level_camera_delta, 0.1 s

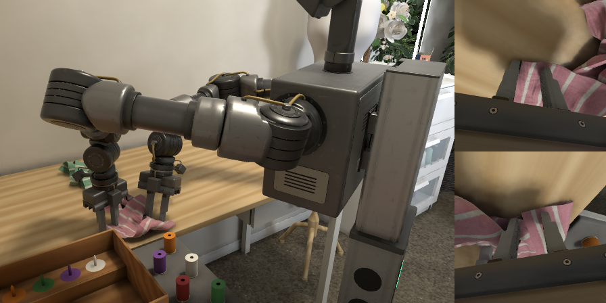R -181 591 922, -11 95 -29, 94 0 -35, 31. L -302 598 885, 0 100 0, 56 0 83, 30. Base. Camera 1392, 1 39 92, 100 -4 0

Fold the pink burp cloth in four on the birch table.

R500500500500500500494 L500501500500500500495 B500500500
